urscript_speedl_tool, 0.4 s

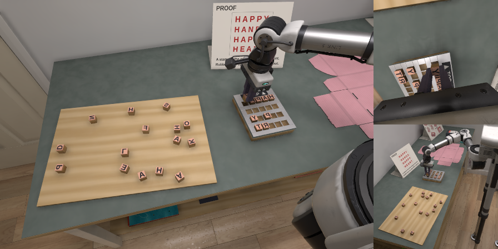R 204 536 486, -1 100 0, -24 0 97, 19. Base. Camera 612, 0 83 56, 100 0 0

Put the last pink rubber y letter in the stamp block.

speedl(in_tool([-0.003, -0.001, 0.005, 0.01, -0.01, 0.02]), a=5)
rq_move(255)
set_base([0.000, 0.000, 0.000])
